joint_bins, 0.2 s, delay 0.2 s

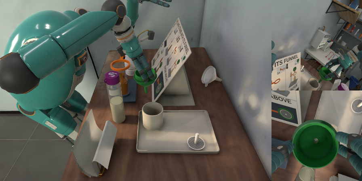R joints 127 96 -71 120 -77 83 -56, 495 -254 234, 33 13 -93, 37 -93 0, 65, tips 0 -44 146, 12 37 147, -12 39 147. L joints 76 55 0 126 -103 50 -50, 518 63 413, 51 -86 4, -78 -44 45, 126, tips 0 75 145, 12 -74 147, -12 -74 147. Torso joints 337. Camera 557 -866 613, -13 79 -60, 99 11 -7

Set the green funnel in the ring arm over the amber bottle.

142 115 138 136 139 140 152 101 128 128 128 128 128 128 128 128 128 128 128 128 128 128 128 128 255 128 128 128 128 128 128 128 128 128 128
